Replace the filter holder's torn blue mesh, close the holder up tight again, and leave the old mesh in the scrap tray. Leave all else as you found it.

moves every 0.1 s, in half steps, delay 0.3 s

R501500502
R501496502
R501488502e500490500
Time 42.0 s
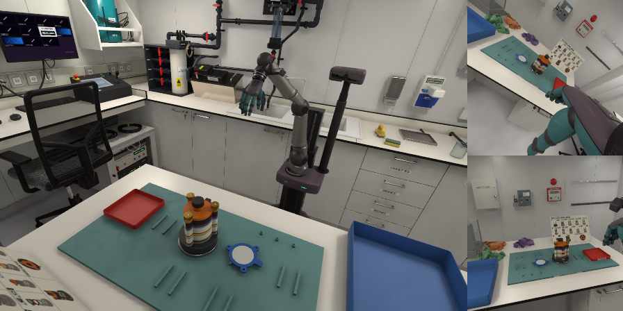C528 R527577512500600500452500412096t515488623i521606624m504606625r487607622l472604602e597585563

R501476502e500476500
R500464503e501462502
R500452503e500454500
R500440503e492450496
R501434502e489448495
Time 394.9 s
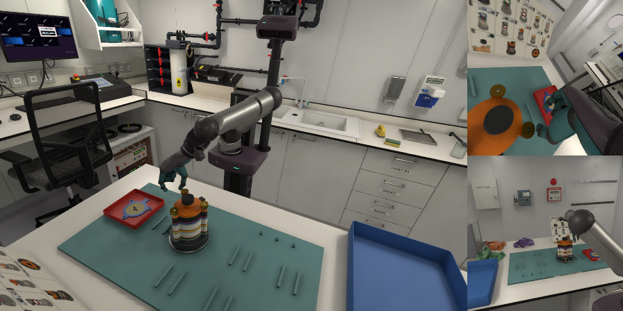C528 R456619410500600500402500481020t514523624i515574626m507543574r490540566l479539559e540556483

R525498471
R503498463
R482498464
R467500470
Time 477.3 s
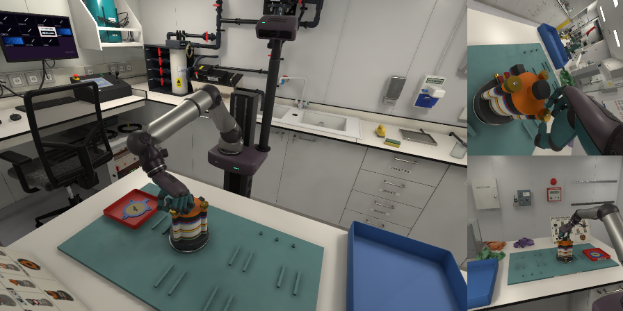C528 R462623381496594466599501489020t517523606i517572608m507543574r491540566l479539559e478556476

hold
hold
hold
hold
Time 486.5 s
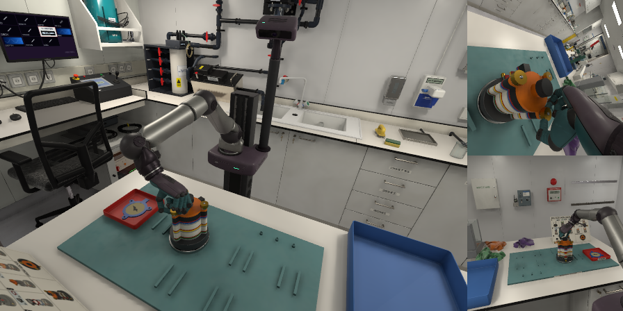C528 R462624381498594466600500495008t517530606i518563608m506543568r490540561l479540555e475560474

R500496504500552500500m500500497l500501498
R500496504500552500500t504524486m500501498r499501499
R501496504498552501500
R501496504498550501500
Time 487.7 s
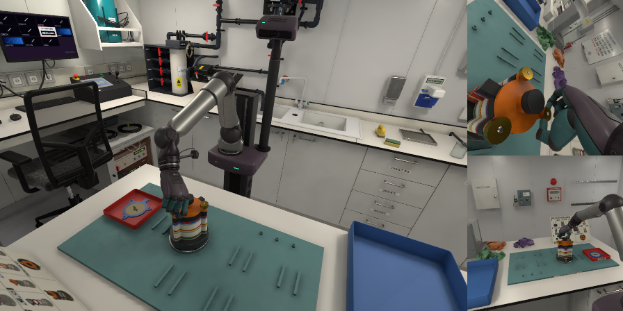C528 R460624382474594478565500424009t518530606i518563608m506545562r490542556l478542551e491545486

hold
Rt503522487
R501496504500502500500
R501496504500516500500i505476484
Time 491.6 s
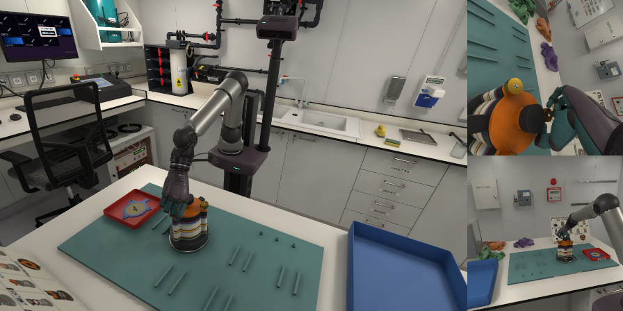C528 R461624383467594490535502406020t516523606i517572608m506543574r490540566l479539559e502543487

R496496501499392496500
R496498501499392498500e423582433
R497500503499398498500
R497500503501412497500
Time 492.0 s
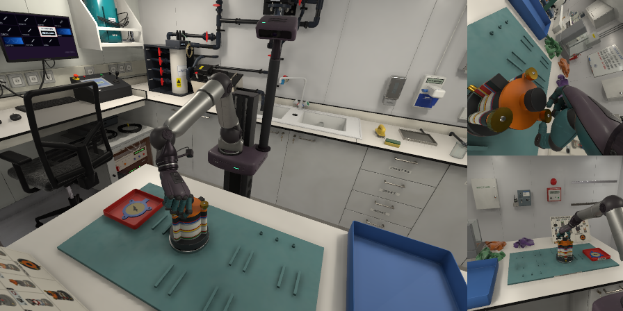C528 R461624382479594473581501442020t516523606i517572608m506543574r490540566l479539559e486547484

R497500503502436499500
R498500505502464499500
hold
hold
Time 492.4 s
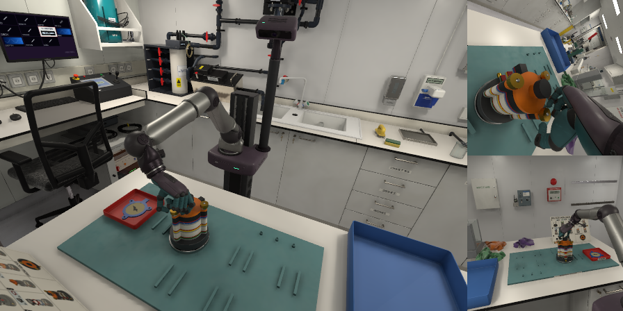C528 R462623381498594465600500495020t516523606i517572608m506543574r490540566l479539559e475560474

hold
hold
Rt501506500i501494500
Rt501512500i501488500
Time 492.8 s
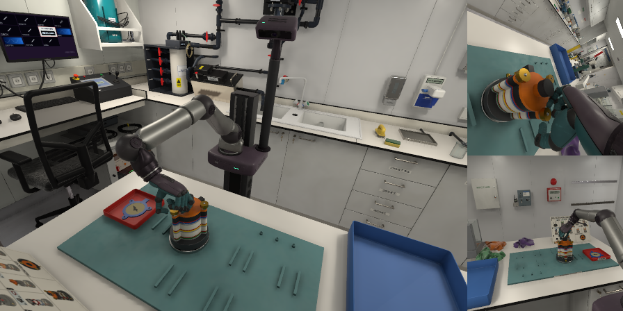C528 R462623381504594466599500511020t516523606i517572608m506543574r490540566l479539559e472565470

Ri501488500
Rt500506500i500498500
Rt501505496i502491494m500500499r500501499l500501499
Rt502515491i504482488m500500497r500500497l500500498
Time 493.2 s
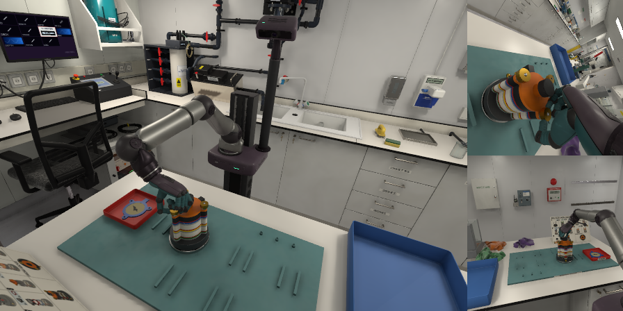C528 R462624381504594466599500511010t517529607i517565608m506543574r490540566l479539559e472565470

R501500502500502500500t503523486i506475482l501500497
R499498503500516500500i505476484m500500497r500500497l501500497
R499496503500530500500t503526486i506474483m500500497r500500497
R500496504500542500500m500500497r500500497l500500498
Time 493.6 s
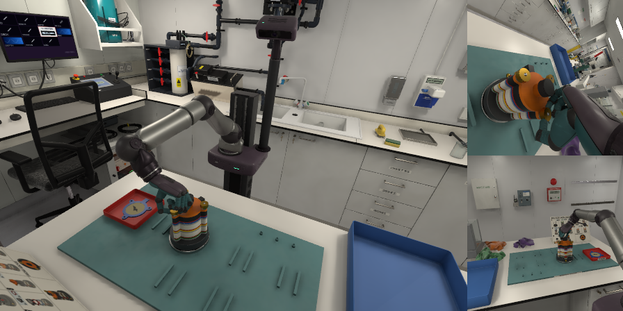C528 R462624381504594466599500511010t517529606i518564607m506543572r490540564l479539558e472565470

R500496504498548501500m500500497r500500497l500500498
R500498504498550501500t504526485m500500497l500500498
R500498504498550501500i506474482m500500497r500501497l500501498
R500498504499550498500e537460529
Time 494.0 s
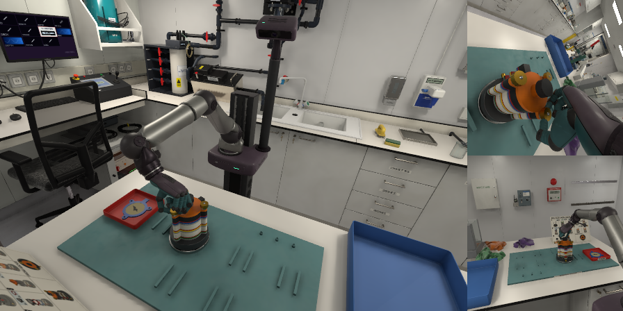C528 R462624381498594467600500494009t517530606i518564608m506543568r491540560l479539555e474561473

R500498504499548498500m500501497l500501498
R500498504500534500500
R499498503500520500500r499501499l500501499
hold
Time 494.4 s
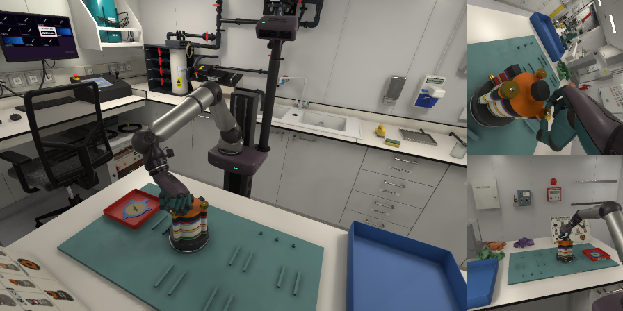C528 R461624381488594468594500467009t516530606i518564608m506543565r491541557l479540553e479553479

hold
Rm500501500r500502499l500501499
hold
R501498502500508500500
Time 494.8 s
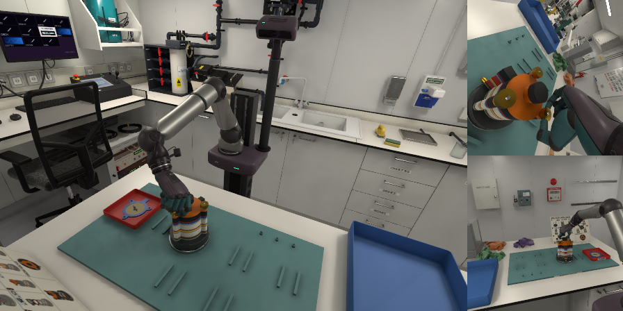C528 R461624382485594470590500456009t516530607i518564608m506544563r490541557l478541551e482550481

R501498502500524500500
R501498502500538500500
R501498504498546501500
R501498504498548501500
R501498504498550501500
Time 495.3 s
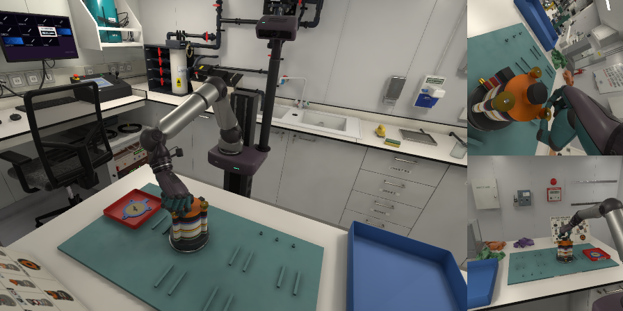C528 R461624382482594471586501449010t516530607i518564608m506545563r490543556l478542551e483549482

R501498502500550500500
R501498502500552500500
R501498502500542500500
hold
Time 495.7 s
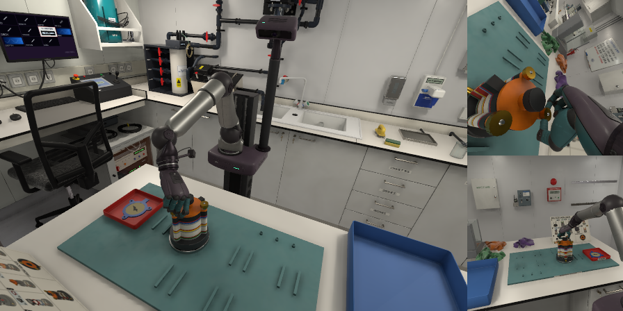C528 R461624382475594477569500428010t516530607i518564608m506545563r490543556l478542551e489545485

R501496502498512501500
hold
hold
R501496502500502500500
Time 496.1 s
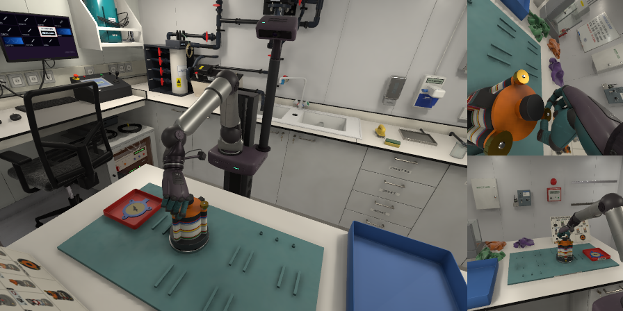C528 R460624382471594482553500415010t516530607i518564608m506545563r490543556l478542551e495543487

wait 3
R501498502500516500500
R501498502500532500500
R501498502500544500500
R501498502500550500500
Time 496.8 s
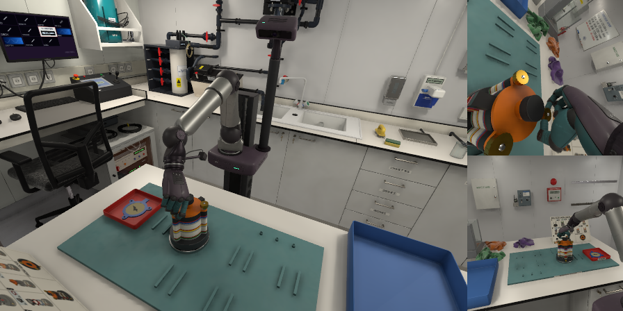C528 R460624382470594483552500414010t516530607i518564608m506545563r490543556l478542551e495543487

R501498502500552500500t507525484i506475483e570508488
R501498502500550500500
R501498502498536501500
hold
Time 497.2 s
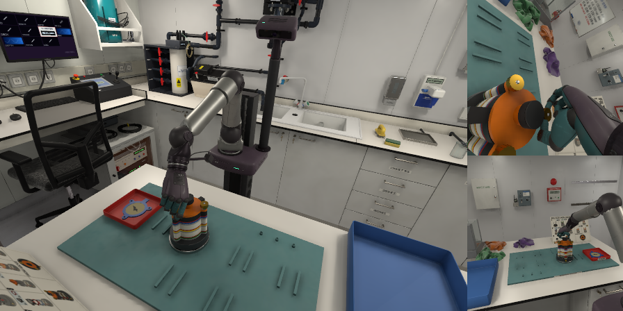C528 R460624382468594489534500406010t515530607i518564608m506545563r490543556l478542551e501543487

hold
hold
hold
Rt506520489i504480489
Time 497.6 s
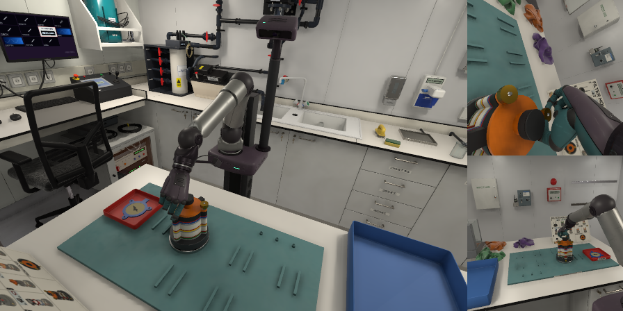C528 R460624383467594496513500401010t515530607i518564608m506545563r490543556l478542551e510544486

Rt502507497i501492497
Rt500499500i500501500
R501498502t499497500i499503500
Rt499495501i499505500
Rt501492500i499508499m500499505r500498504l500498504
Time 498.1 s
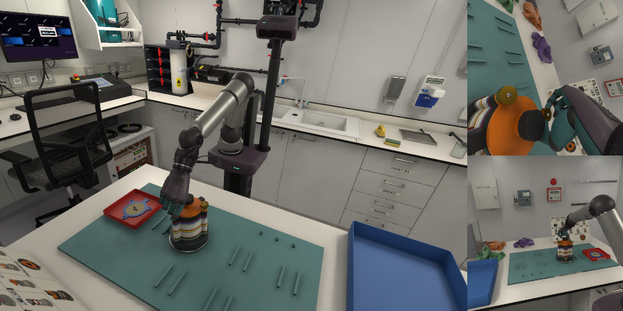C528 R460624383466594496512500401010t515530607i518564608m506545563r490543556l478542551e510544485

Rt502492500m500500506r500499504l500499503
R498498505t503497498i500503499m500500506r500498507l501498506
Rt502501499m500500506
Ri500499500m500499505r500500504l500500503
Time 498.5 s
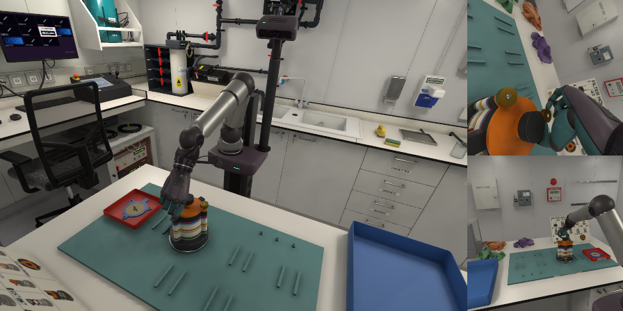C528 R461624382466594496511500401018t514524608i517569608m506545564r490543556l478542551e511544485

Rt500502500m500499504r500500502l500500502
Rr500500502l500500502
hold
Rr500500502
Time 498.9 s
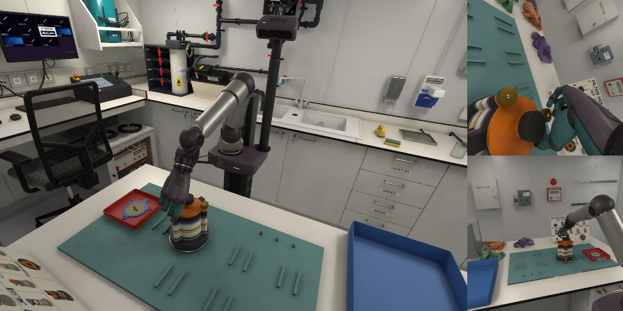C528 R460624383466594496511500401022t517521607i517572607m506544572r490541563l479540557e511544485

R499496503
R499486503l501499501
R501470504
R507440506500496500500
R519420512500486500500
R555434526500460500500
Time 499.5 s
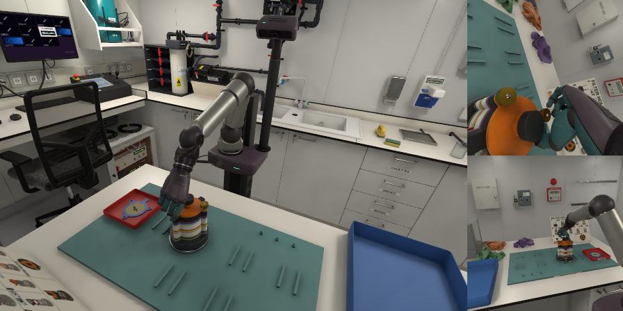C528 R460623383466594496511500401020t516522607i517572607m506544574r490541566l479539560e511544486

R592464540500434500500e473462566
R610496548500424500500
R604516544500426500500
R571528531500448500500
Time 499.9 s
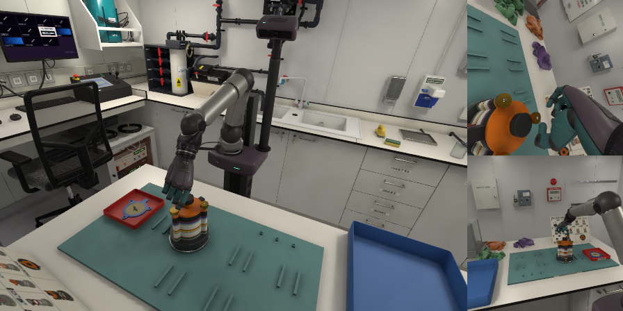C528 R466612384467594492524500403020t516522607i517572607m506544574r490541566l479539560e510541491

R539534518
R514526508
hold
hold
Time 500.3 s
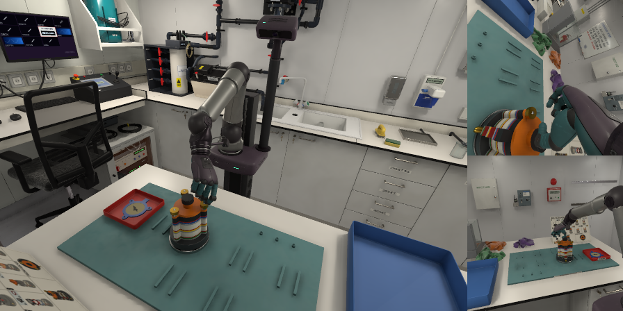C528 R481615390471594480557500418020t516522607i517572607m506544574r490541566l479539560e505536499

hold
hold
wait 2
R498510505
R498522505t500501500
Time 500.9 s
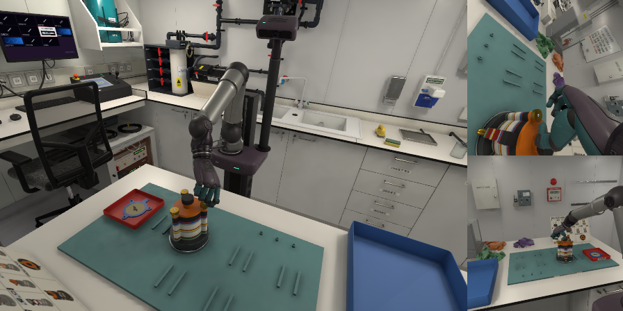C528 R482617390472594480559500420020t516522607i517572607m506544574r490541566l479539560e505537499

R496532508
R496532506
R496524506
R498512505
hold
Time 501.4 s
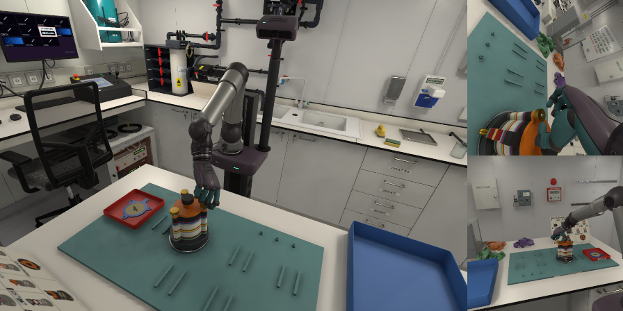C528 R482620391472594480559500420020t516523607i517572607m506544574r490541566l479539560e504537498

Rt501505500i501494501
Rt501511500i501489501
Ri502488500
Ri500499499
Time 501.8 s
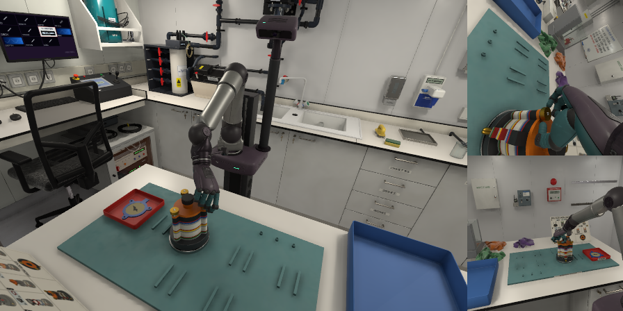C528 R482624391472594480559500420019t517523607i517572607m506544574r490541566l479539560e503537498

Rt501505496i502490494m500500499r500500498l500501499
Rt502515490i504481487m500500497r500500497l500500497
R499500503499504498500t503522485i506474482
R500498504499516498500t503522487i506476484m500500497r500500497l501500497
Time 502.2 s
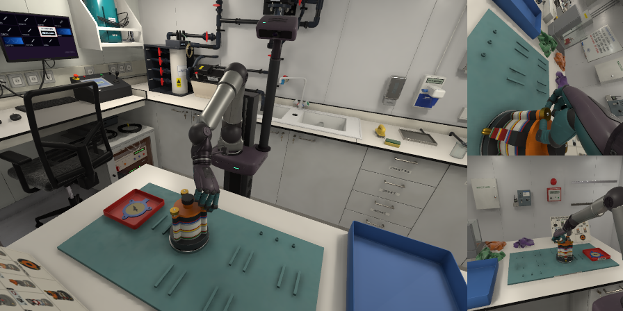C528 R482623391472594480559500420010t517530608i518566609m506544574r490541566l479539560e503537498

R500496504500532500500t503526486i506474484m500500497r500500497l501501497
R501496504500542500500m500500497
R501498504500548500500i506474483m500500497r500500497l500500498
R500498504500550500500t503523487i505475485m500500497l500500498
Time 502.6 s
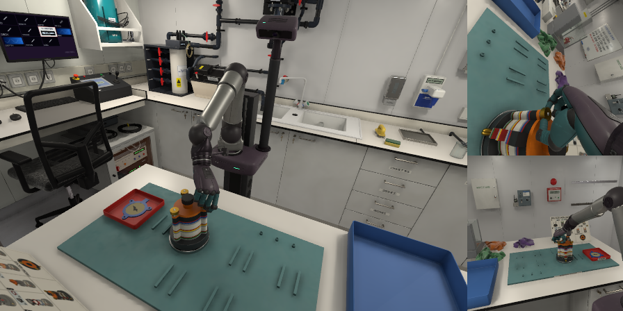C528 R482624391472594481557500418009t517530606i518564607m506544571r490541563l479539557e504537498

R500498504500550500500t503525485i506474482m500500497r500500497l500500498
R500498504500550500500m500500497l500501498e584520490
R500498504498550501500m500500497r499501498
R501498504498552501500m500501498l500501499
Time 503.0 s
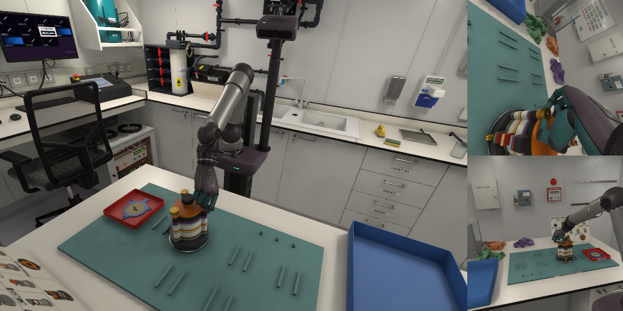C528 R482624391468594489535500406009t517530606i518564608m506544567r490541560l479540554e511537498

R500498504498552501500
R499498503501550502500t504525485m500501499r500501499l500501499
R501498502501550502500
R501498502501550502500
